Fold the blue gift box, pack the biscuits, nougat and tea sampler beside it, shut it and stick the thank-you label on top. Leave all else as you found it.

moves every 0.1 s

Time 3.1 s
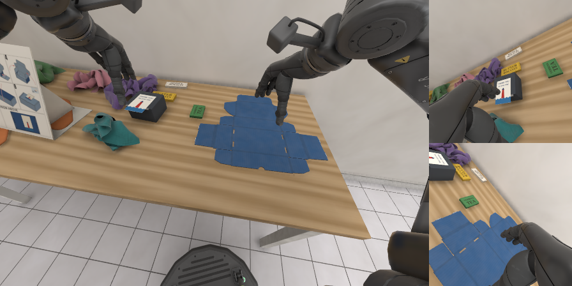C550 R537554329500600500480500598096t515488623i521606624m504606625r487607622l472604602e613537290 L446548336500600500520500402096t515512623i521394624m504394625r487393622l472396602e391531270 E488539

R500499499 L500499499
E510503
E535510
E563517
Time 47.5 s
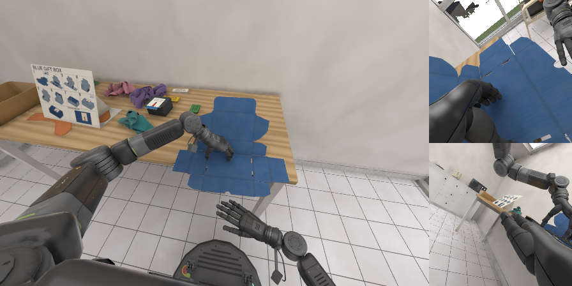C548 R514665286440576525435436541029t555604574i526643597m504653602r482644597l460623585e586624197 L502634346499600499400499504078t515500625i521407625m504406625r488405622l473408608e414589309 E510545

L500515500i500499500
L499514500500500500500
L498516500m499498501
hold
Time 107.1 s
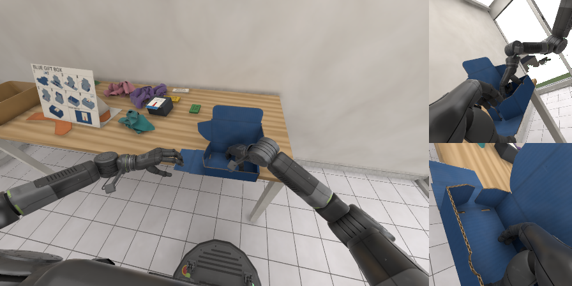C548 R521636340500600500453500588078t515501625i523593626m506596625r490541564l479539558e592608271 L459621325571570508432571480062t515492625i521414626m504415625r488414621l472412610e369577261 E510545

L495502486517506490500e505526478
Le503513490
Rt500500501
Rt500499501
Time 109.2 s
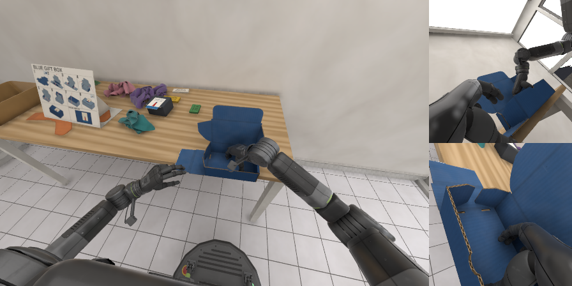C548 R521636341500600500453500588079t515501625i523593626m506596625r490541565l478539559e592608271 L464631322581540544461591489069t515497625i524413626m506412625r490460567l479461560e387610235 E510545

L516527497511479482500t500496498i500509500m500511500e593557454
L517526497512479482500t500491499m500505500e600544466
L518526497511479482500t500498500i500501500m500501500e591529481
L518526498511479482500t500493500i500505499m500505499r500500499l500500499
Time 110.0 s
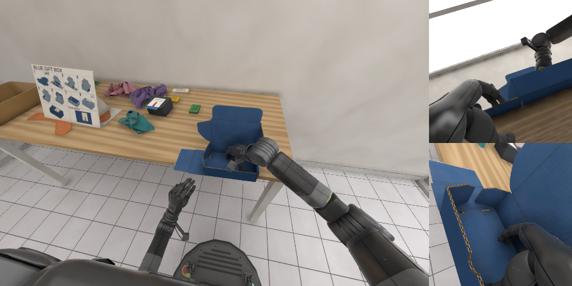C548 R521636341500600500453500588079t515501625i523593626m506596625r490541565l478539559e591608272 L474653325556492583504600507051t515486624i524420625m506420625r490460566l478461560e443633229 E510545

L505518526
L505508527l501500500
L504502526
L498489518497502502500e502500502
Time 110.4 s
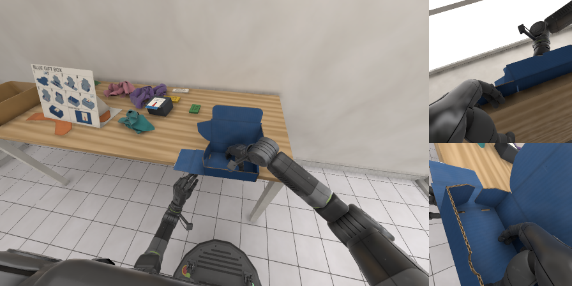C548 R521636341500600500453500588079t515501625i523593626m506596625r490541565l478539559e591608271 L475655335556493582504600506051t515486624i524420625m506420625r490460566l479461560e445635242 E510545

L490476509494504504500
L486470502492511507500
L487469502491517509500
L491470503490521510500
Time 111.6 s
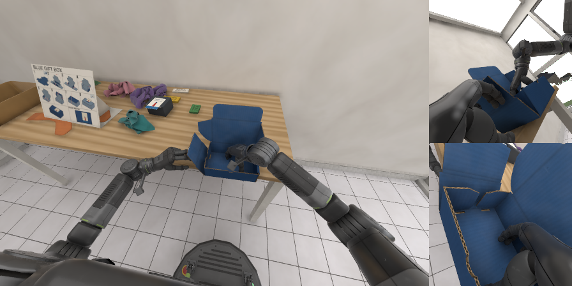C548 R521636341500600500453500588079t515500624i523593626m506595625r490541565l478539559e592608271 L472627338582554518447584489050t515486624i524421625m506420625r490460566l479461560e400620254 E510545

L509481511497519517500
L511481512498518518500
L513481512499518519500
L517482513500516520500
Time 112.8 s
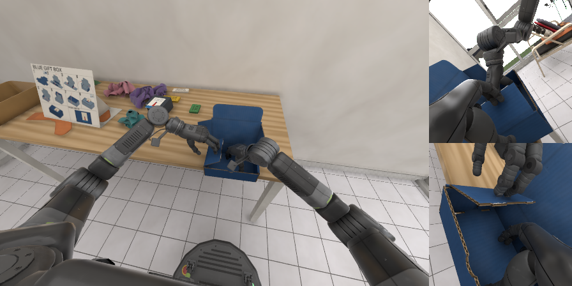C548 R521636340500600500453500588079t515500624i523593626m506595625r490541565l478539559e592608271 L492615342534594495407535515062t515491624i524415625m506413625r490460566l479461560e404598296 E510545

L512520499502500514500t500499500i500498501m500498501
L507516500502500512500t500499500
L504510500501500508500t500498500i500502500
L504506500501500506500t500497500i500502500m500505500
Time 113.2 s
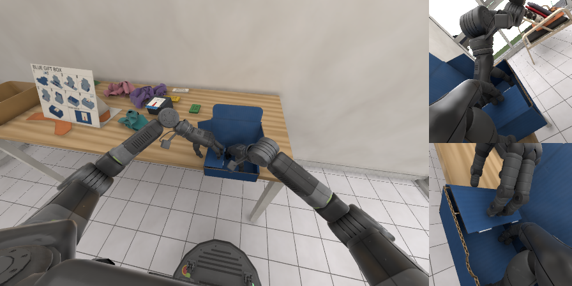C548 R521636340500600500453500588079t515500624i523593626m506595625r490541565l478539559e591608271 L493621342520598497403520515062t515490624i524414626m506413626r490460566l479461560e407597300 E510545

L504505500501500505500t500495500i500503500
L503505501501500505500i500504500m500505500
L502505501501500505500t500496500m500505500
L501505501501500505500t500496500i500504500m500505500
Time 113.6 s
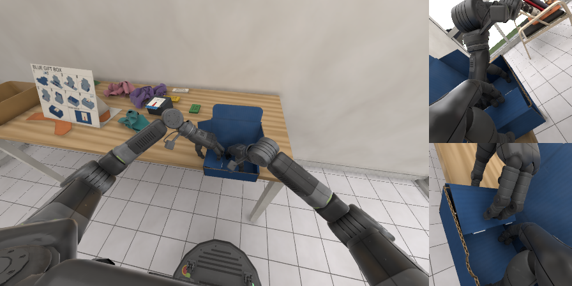C548 R521636340500600500453500588079t515500624i523593626m506595625r490541565l478539559e591608271 L494623342513599498402513516052t515485624i524418626m506418625r490460566l479461560e408596301 E510545

L501504500501500505500i500504500m500505500
L501504500500500505500t500497500i500505500m500505500
L500505501500500505500t500497500i500505500m500505500
L499505501500500505500t500496500i500500499m500501500
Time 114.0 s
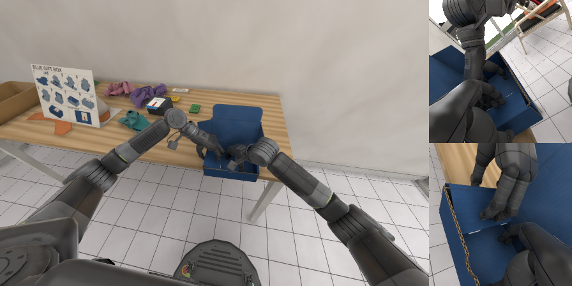C548 R520636340500600500453500588079t515500624i523593626m506595625r490541565l478539559e591608271 L494625342507600499401507516044t515481625i524423626m506421626r490460566l479461560e409595302 E510545

L499504501501500505500t500496500
L499503501501500504500t500496500i500499500
L499503501501500504500t500496500
L498503501t499496500
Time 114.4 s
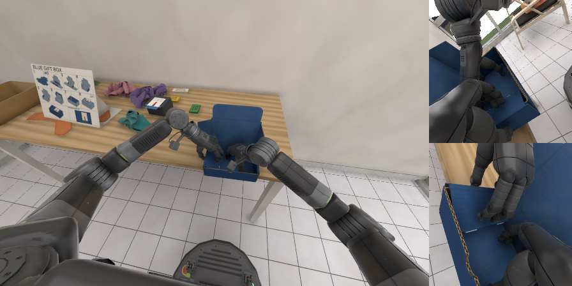C548 R521636340500600500453500588079t515500624i523593626m506595625r490541565l478539559e591608271 L493626342501600501401501516041t516477625i524421626m506420626r490460566l479461560e410595303 E510545

L498503501500500502500t499496500
L497504501t500496500
L498504501t500496500
Lt500499500
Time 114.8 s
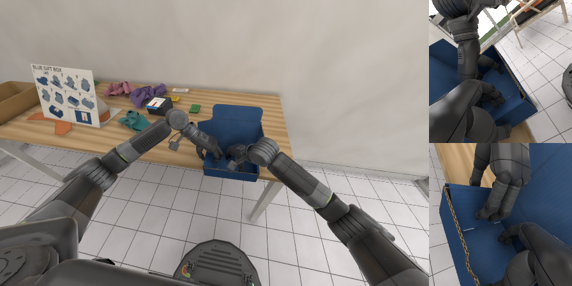C548 R521636340500600500453500588079t515500624i523593626m506595625r490541565l478539559e591608271 L492627342500600500401500516036t515472625i524420626m506420626r490460566l479461560e409595303 E510545

L500501501t500495498i500504499m500504499l500500499
Lr500500498l500500498
Lt500496499i500504500m500505499
Lr500500498l500499498
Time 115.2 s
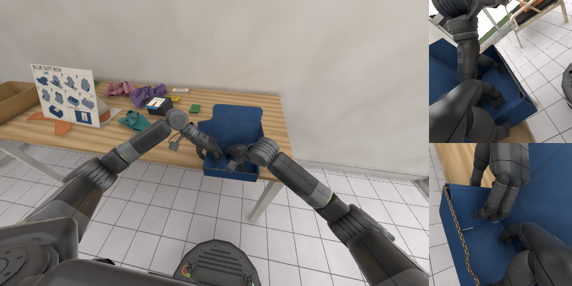C548 R521636340500600500453500588079t515500624i523593626m506595625r490541565l478539559e591608271 L491627342500600500401500516032t515469623i524422625m506422625r490460564l479461558e409595303 E510545

hold
Lt500497499i500504499
L500500502500500503500
L501500505501500507500
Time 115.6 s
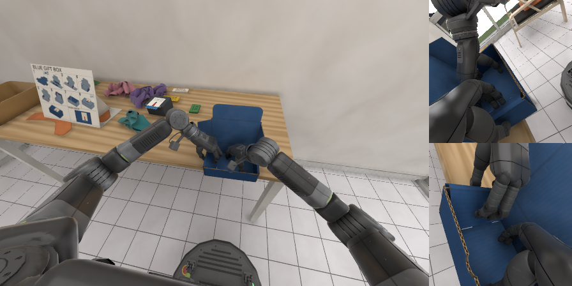C548 R521636340500600500453500588079t515500624i523593626m506595625r490541565l478539559e591608271 L491627343498600500401498516030t515468623i524423625m506423625r490460563l478460557e410594303 E510545

L501500506502500508500i499503500
L501499504501499505500
L500500502
L500500501500500501500
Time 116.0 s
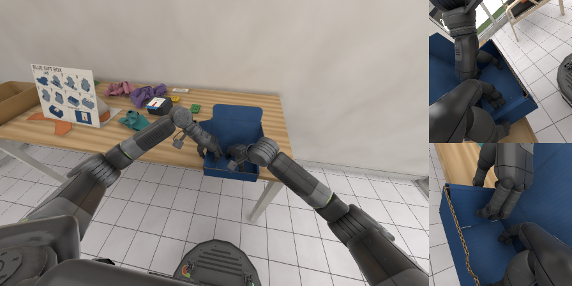C548 R521636340500600500453500588079t515500624i523593626m506595625r490541565l478539559e591608271 L491627344492600502402492515029t515467623i524424625m506423625r490460563l478460557e412593305 E510545

L500500501500500498500
L499499502499500493500
L497499502498500489500
L496499502498500487500
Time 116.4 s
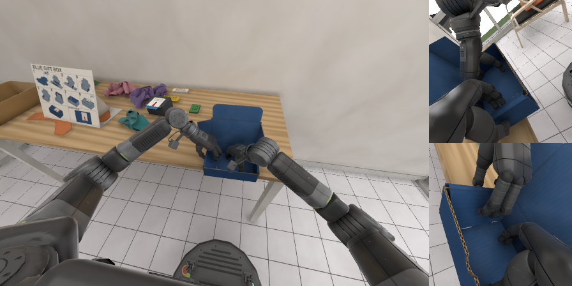C548 R520636340500600500453500588079t515500624i523593626m506595625r490541565l478539559e591608271 L491627344502600500401502515028t515467623i523424625m506423625r490460563l478460557e410594303 E510545

L497499501498500489500
L499499501499500494500t500499500
L500500501m500502500
hold
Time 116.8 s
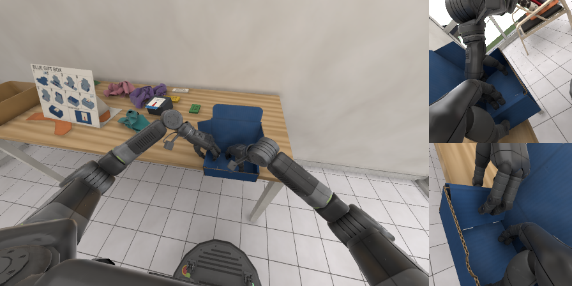C548 R521636340500600500453500588079t515500624i523593626m506595625r490541565l478539559e591608271 L491627344510599499402510515027t515466623i523424625m506423625r490460563l478460557e408596301 E510545

Lt500499500i500503500
hold
Lm500503500
Lt500499500
L500503500500500501500i500504499m500503499
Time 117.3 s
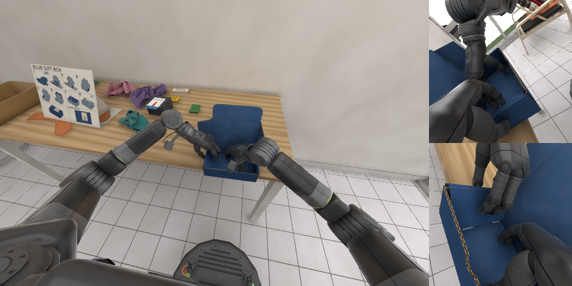C548 R521636340500600500453500588079t515500624i523593626m506595625r490541565l478539559e591608271 L491627344510599499402510515027t515466623i523424625m506424625r490460563l478460557e407596301 E510545

L501507500500500502500
L501509500500500503500t500499500
L502509500i500502500
L501507500500500502500
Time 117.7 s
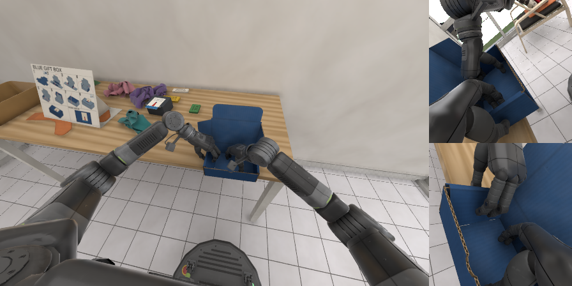C548 R521636340500600500453500588079t515500624i523593626m506595625r490541565l478539559e591608271 L491629344508600499401508515024t515465623i524426625m506426624r490460563l478460557e408597301 E510545

Lt500498499i500502500
Lt500497499i500503500m500502500r500499500
Ll501500499
Lt500496499m500502500r500500499
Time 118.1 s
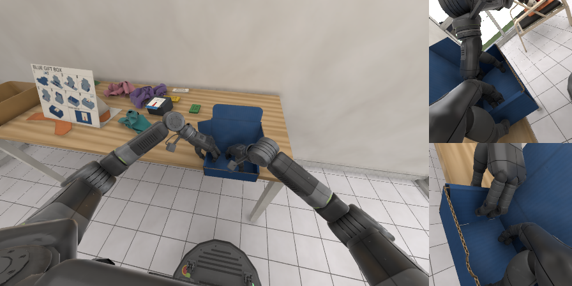C548 R521636340500600500453500588079t515500624i523593626m506595625r490541565l478539559e591608271 L491629344507600500401507515023t515465623i524427625m506427624r490459562l479460557e408597301 E510545

Lt501494499i499503500m500503500
Lt501493498i499504499
L501500501500500500500t501492498i499505499m500504499l500500499
Lt501491497i500505499m500504499r500500499
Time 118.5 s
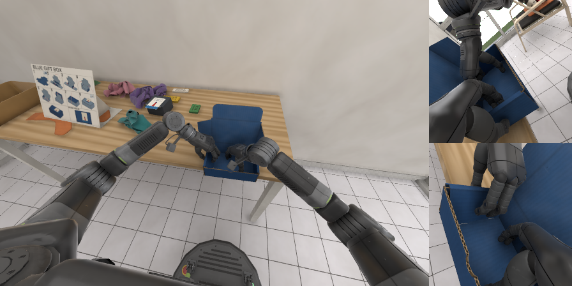C548 R521636340500600500453500588079t515500624i523593626m506595625r490541565l478539559e591608271 L491629344507600500401507515020t516464623i523429625m506428624r490459561l479460556e408596301 E510545

Lt501490497m500504499
Lt501489496i500506499m500505499l500500499
Lt501487496r500499499
Lt501486495i499506499m499505499
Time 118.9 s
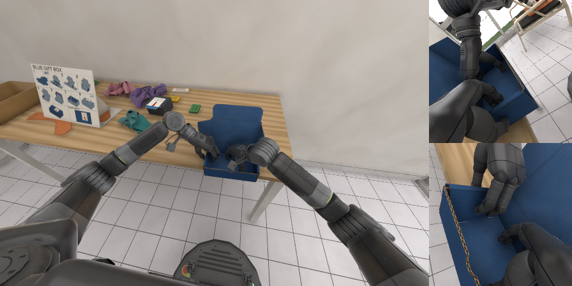C548 R521636340500600500453500588079t515500624i523593626m506595625r490541565l478539559e591608271 L491629344507600500401507515017t516463623i524431625m507431624r490459560l478460555e408596301 E510545

L502499500500500503500t501485495i499506499m499505499r500499498l500499499
L504495500501500511500t501484494i499507498m499506498l500499498
L506493500501500515500t502483494i499509498m500507498r500500498
L505494500501500510500t502482493m500508497
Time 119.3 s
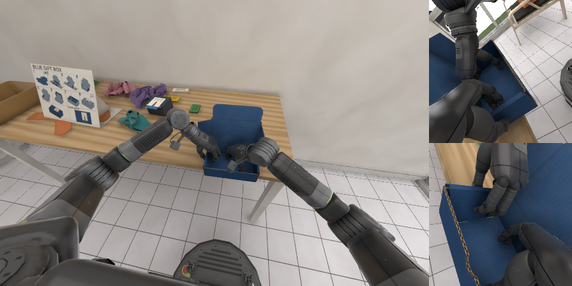C548 R521636340500600500453500588079t515500624i523593626m506595625r490541565l478539559e591608271 L491629344495600501401495515016t515463623i523431625m506431624r490458558l478459553e411594304 E510545

L503494500501500504500t502479491i499509498m500508497
L502495500t502477490i499510498m500509497
L502495500500500498500t502476489
L501495500499500493500t503475489i499511497m500510497
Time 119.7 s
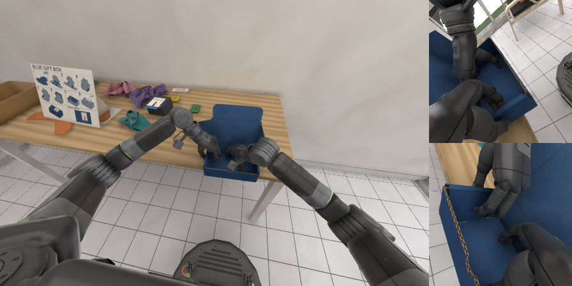C548 R521636340500600500453500588079t515500624i523592626m506595625r490541565l478539559e591608271 L491628344492600502402492515016t515463623i523432625m506432624r490458558l478459552e412593305 E510545

L499494500498500489500t503473488i499512497m499510497
L498494501498500487500t503472487m499510497r500499499l501500499
L499494501499500488500t503471486i499513496m499511496
Lt503471486i498514496m500513495
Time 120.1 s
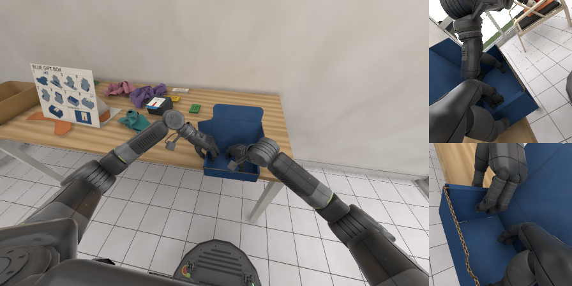C548 R521635340500600501453499588079t515499624i523592626m506595625r490541565l478539559e592608271 L491628344508600499402508516014t516461623i524432625m506432625r490457557l479459552e408596301 E510545

Lt503470485i498515496m500513495l500499499
Lm500513495r499500499
hold
hold
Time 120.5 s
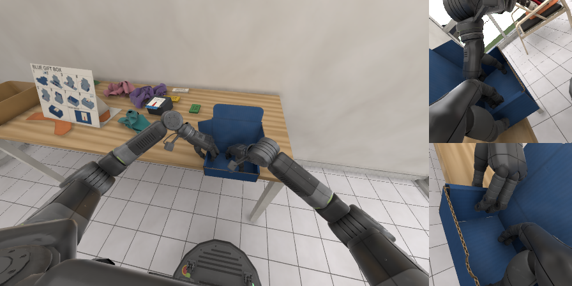C548 R521635340499600501453499588079t515500624i523592626m506595625r490541565l478539559e592608270 L491628344510600499402510515013t515462624i523434625m506433625r490457556l478458551e408597300 E510545

hold
hold
Lt503469484
hold
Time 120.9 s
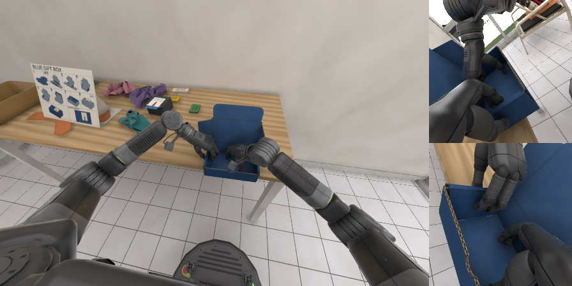C548 R521635340499600501453499588079t515499624i523592626m506595625r490541565l478539559e592608271 L491628344510600499402510515011t515461624i523435625m506435624r490457556l478458551e408597300 E510545

L501496500
L502498500
L502502500500500501500t504468484i499513496m499511496
L503505500500500502500
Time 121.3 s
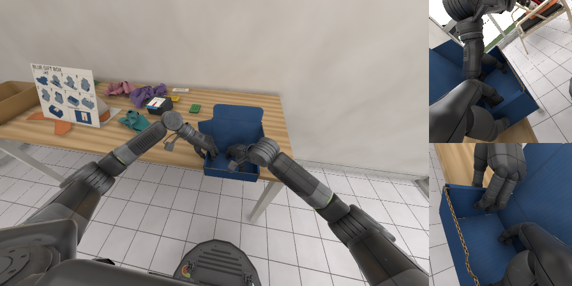C548 R521636340500600500453500588079t515500624i523592626m506595625r490541565l478539559e592608271 L491628344510600499402510515010t515461624i523436625m506436624r490457556l478458551e408597300 E510545

L503506499500500503500
L502507499
hold
hold
L501500501500500500500
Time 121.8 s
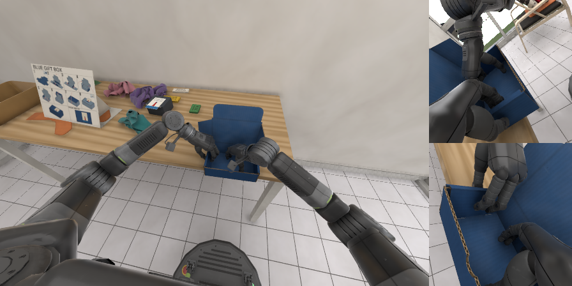C548 R521636341500600500453500588079t515500624i523593626m506595625r490541565l478539559e592608271 L491628344508600500402508515009t515461624i524436625m506436624r490457556l478458551e409597301 E510545

hold
hold
hold
L501500501500500500500
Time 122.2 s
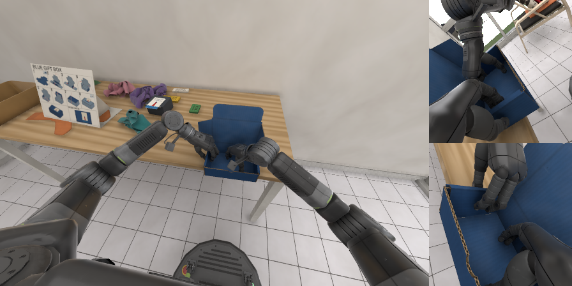C548 R521636340500600500453500588079t515500624i523593626m506595625r490541565l478539559e592608271 L491628344509600500402509515009t516460624i524436625m506436624r490457556l478458551e408597301 E510545

hold
hold
L502500500
Lt502474488i498510497m500508497
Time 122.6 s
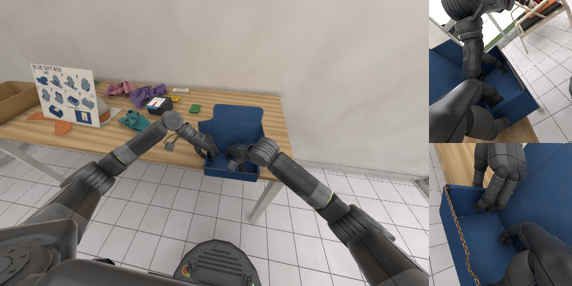C548 R521636340500600500453500588079t515500624i523593626m506595625r490541565l478539559e592608271 L491628344509600500402509516008t516460624i524437625m506436624r490457556l478458551e408597300 E510545

Lt501490496i499504499m500503499
Lt500501500i500499500m500499500
Li500498500
Lt500500499i500497500m500498500
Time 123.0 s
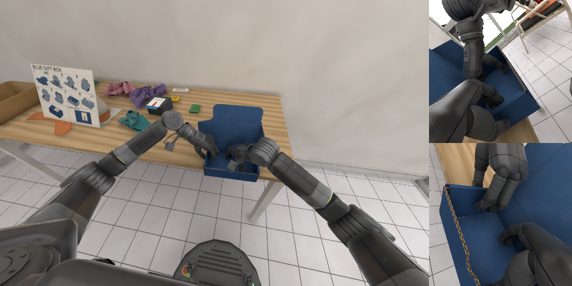C548 R521636340500600500453500588079t515500624i523593626m506595625r490541565l478539559e591608271 L491628344510600500402509515013t516464624i524435625m506436624r490457556l478458551e408597300 E510545

Lt500499499i500498500
L501501500500500502500i500501500m500501500
L503500499500500510500i500503500m500503500
L505498499501500518500t499502500i500500501m500500501r501502510l501503509
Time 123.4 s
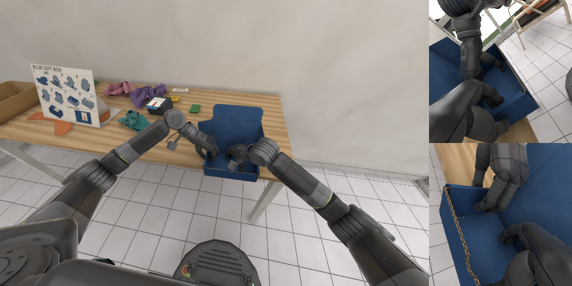C548 R521636340500600500453500588079t515500624i523593626m506595625r490541565l478539559e592608271 L491628344501600501401501516013t516464624i524436625m506436624r490458557l478458551e409596302 E510545

L505498499501500514500i500503501m500503501
L503498500501500507500t499502500i500504500
Lt500501500i500506500m500505500
L501499500500500500500i500506500m500505500
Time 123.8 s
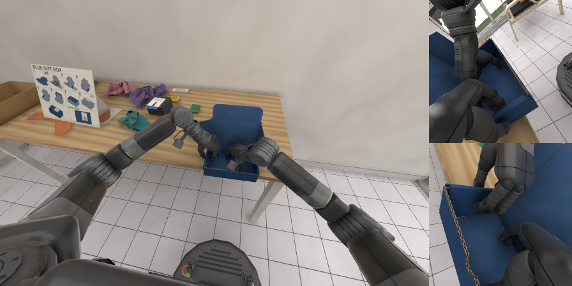C548 R521636340500600500453500588079t515500624i523593626m506595625r490541565l478539559e591608271 L491627344491600502402491515013t515467624i524439626m506439626r491459566l479461560e412593306 E510545

L500500500t500497499i500503499m500502499
Lt502484495i498508497m500507496r499500498l500500498
Lt503473489i497513494m499512493r499500497l500500497
Lt504470486i497516493m499515492l501500497
Li498516493m499515493r500500497l501499497
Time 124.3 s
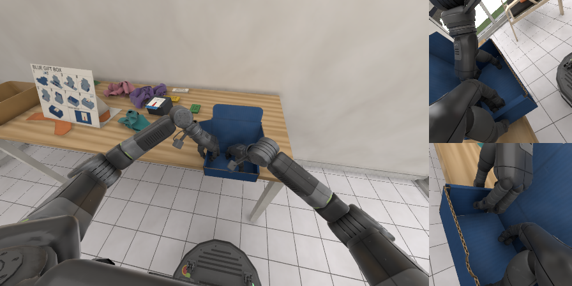C548 R521636340500600500453500588079t515500624i523593626m506595625r490541565l478539559e591608271 L491627344491600502402491515004t515462623i523443624m505443623r490459563l479461557e412593305 E510545

L502499500500500499500r500500497
L501498500499500495500l500500498
L499498501499500490500r500499497l500500498
L498498501498500488500
